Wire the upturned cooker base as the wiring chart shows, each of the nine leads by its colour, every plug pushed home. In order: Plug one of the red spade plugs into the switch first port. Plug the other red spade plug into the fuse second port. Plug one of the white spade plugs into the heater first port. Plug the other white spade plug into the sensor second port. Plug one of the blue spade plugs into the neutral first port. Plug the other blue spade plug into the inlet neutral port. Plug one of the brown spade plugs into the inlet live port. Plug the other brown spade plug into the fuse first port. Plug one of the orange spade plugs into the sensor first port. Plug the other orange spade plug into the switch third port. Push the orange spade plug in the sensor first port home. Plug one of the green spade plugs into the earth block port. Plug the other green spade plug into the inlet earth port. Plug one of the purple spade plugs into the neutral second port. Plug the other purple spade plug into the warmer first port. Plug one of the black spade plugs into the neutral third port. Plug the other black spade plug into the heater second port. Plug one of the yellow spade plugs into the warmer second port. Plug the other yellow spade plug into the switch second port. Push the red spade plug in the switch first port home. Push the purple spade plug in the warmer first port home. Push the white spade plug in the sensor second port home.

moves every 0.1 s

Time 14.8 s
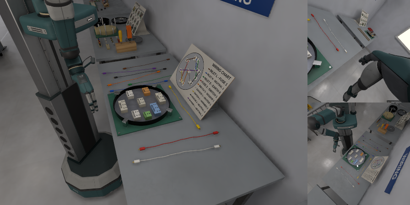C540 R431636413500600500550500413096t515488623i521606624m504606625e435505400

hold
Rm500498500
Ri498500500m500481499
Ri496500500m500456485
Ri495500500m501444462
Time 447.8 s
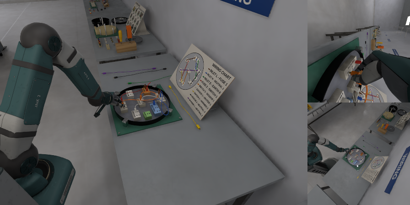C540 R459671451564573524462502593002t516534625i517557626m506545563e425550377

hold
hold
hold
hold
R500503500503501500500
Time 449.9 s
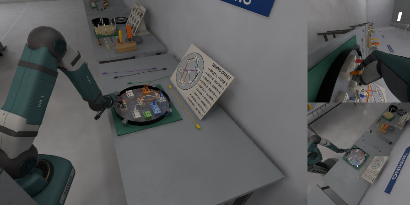C540 R459674452563573528468490594000t513536624i518557626m506545563e427554380

R501507498505503503500t506522491
R501508498504503503500
R500509498504503503500
R500509498503502503500t509520492
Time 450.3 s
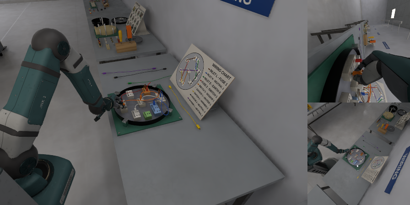C540 R459675452561573531473482595000t511538623i518558626m506545563e428556382

hold
R500507498500501501500t512518493i503476489
hold
hold
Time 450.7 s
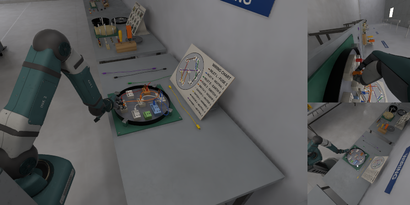C540 R459676451561573531474481595000t513536624i516558626m506545563e428557383

hold
hold
R499503500t507516495i503482493
R500502500t503505499i501494498
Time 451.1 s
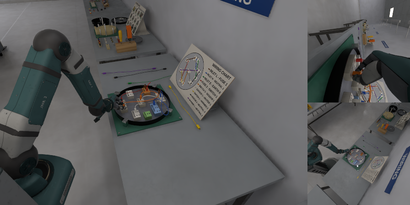C540 R459676451561573531474481595001t513536624i516558626m506545563e428557383

R500502500t500499500i500501500
R500501500498500500500t500497500i499503500
R499499501494498499500t500496500i499504500
R499496501490496499500
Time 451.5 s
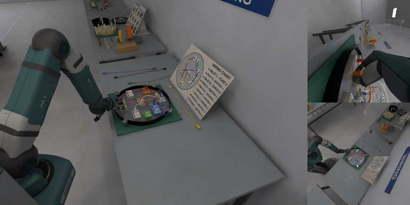C540 R459676451561574528472486595006t513532624i515561626m506545563e428556382

R499496500491497499500i500502500
Rt501500500m500499504
Rt502500500
Rm500499508
